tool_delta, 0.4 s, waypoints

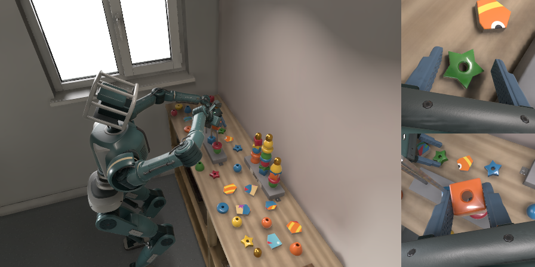R 62 910 1212, 39 73 56, 82 0 -57, 37. L 103 1130 1456, 48 72 -50, -72 0 -70, 64. Base. Camera 1166, -2 63 78, 100 3 0

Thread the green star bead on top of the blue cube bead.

R495500516500501500463 L490500511500500501500 B500500500
